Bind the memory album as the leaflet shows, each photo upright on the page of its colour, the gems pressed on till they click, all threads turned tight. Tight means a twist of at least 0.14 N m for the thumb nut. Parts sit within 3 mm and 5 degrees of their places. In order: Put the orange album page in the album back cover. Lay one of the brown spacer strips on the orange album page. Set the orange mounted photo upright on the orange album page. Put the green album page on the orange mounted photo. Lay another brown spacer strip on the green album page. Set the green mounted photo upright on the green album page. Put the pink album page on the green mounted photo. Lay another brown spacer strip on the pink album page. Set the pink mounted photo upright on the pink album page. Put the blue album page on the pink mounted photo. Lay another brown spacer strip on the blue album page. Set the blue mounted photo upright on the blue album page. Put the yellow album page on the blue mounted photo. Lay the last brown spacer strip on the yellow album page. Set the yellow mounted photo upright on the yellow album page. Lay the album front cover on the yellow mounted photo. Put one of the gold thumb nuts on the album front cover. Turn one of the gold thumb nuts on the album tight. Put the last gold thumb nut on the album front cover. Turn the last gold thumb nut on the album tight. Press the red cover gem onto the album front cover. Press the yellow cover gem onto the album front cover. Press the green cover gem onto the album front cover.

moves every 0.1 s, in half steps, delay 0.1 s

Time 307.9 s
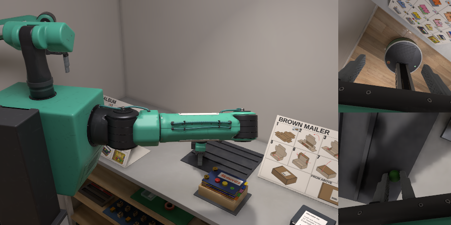C527 R534724555500600500487500401021e558628475 L369613578499600500597501478110e280572552

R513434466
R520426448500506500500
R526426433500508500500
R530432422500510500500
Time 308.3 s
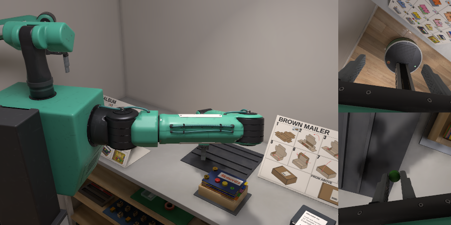C527 R538711547500600500483501401022e560624464 L369613578499600500597501477110e280572552

R531438416500514500500
R531446412498516500500
R532452410498518500500
R534460406498520500500
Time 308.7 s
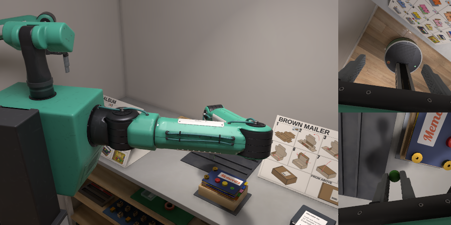C527 R545698529500600500473500404021e558622442 L369613578499600500597501478110e280572552

R533468402500522500500e468506398 Le500500502
R533476400500526500500e462508399
R533484400500528502500e457506408
R531494400498528500500e454506414
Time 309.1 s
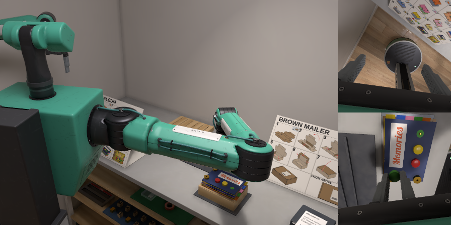C527 R553692508500600501457501410021e552622419 L369613578499600500597501478110e280572552

R528504407498528500500e453508420
R519514428500524500500
R513518451500518500500
R506516475498510500500
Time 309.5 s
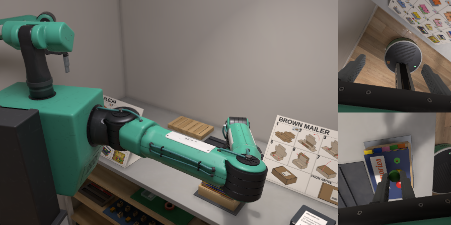C527 R558694491500600500440500420021e542623402 L369613578499600500597501478110e280572552

R501510492
R498506498
hold
R498498498
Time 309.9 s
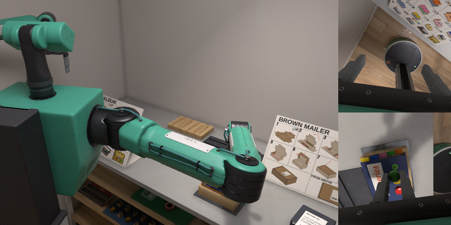C527 R559696489499600500438499421021e541623400 L369613578499600500597501478110e280572552

hold
hold
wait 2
R498506498
R496518499
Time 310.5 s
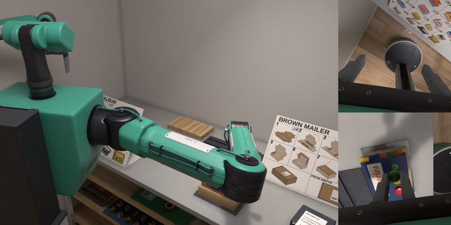C527 R559696489499600500438499421021e541623400 L369613578499600500597501477110e280572552

R496530501500500498500
R498536502
R498534500
R498524498
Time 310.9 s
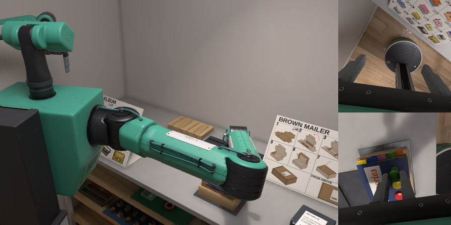C527 R559703489500600499438499421021e542622402 L369613578499600500597501478110e280572552

R498514498e503504504
R498510498e503506504
R498508498e503504506
R498510498
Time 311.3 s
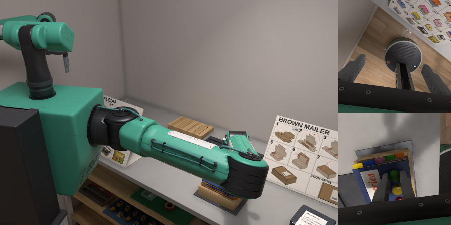C527 R559707489500600499438500421021e543623403 L369613578499600500597501478110e280572552

R498512498
R498514498
hold
hold
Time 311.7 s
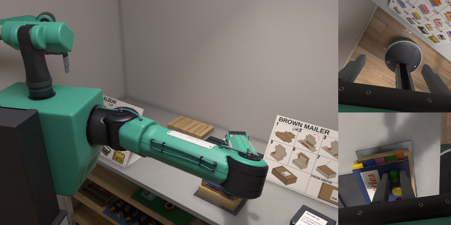C527 R559707489501600500438500421021e543623403 L369613578499600500597501477110e280572552

hold
R498508500
R498504498500500500500
R498502498
R498500498
R498498498500500500510
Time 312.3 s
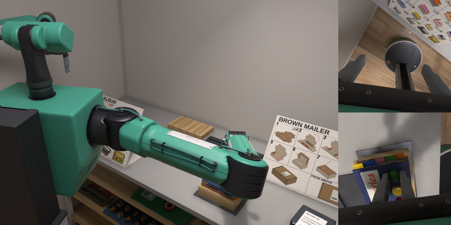C527 R559707489501600499438500421021e543623403 L369613578499600500597501478110e280572552

hold
hold
hold
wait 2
R498484498
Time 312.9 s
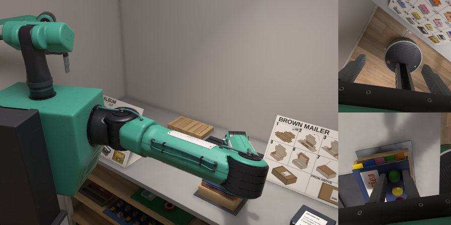C527 R559707489501600499438500421031e543622403 L369613578499600500597501478110e280572552

R495466497502500500529
R493440491e485502480
R487418484e477506469
R483406480e477502471
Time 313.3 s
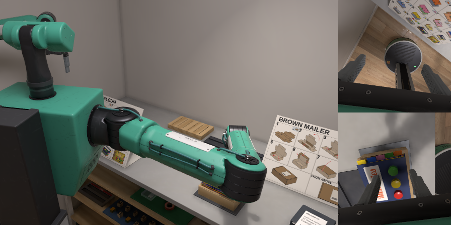C527 R558698488501600500438501421060e541622400 L369613578499600500597501477110e280572552

R482408478e480500477
R485428482e485506484
R490452489
R495476495
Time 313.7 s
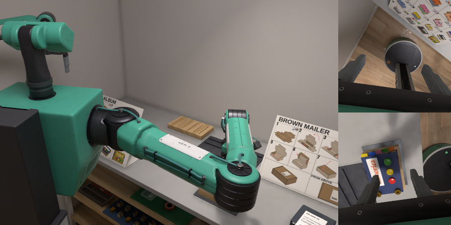C527 R555681485501600500438501421060e536623394 L369613578499600500597501478110e280572552

hold
hold
hold
hold
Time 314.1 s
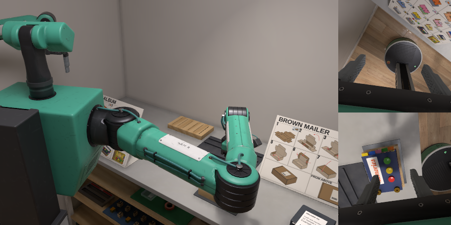C527 R555679484501600500438501421060e536623393 L369613578499600500597501478110e280572552

hold
hold
hold
hold
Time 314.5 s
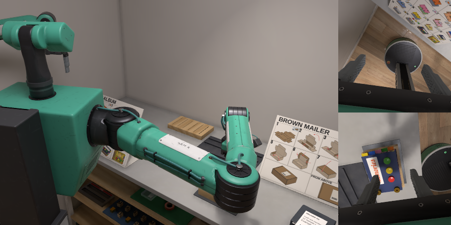C527 R555679484501600500438501421060e536623393 L369613578499600500597501477110e280572552

hold
hold
hold
hold
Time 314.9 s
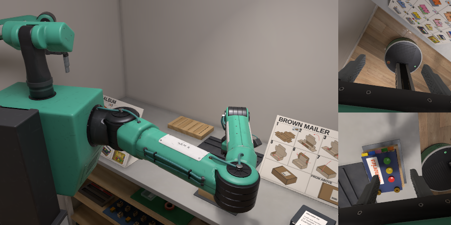C527 R555679484501600500438501421060e536623393 L369613578499600500597501477110e280572552

done
